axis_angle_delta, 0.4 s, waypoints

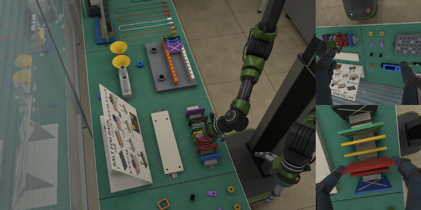R 398 32 91, -2 -17 -99, -98 20 -2, 101, tips 0 -57 145, 12 54 147, -12 69 147. L 367 340 371, 10 -26 -96, 24 94 -23, 126, tips 0 75 145, 12 -74 147, -12 -74 147. Base. Camera 807 560 1299, -17 -54 -83, -95 30 0

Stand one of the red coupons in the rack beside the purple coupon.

right position: 1.3 -6.5 6.7; rotation: 0.40 -0.92 -0.02 10.5; gripper: 8.7; thumb: 0.0 1.6 0.1; index: 0.0 -2.3 0.0; middle: 0.0 0.0 0.0
left position: 0.0 0.0 0.0
base: 0.0 0.0 0.0
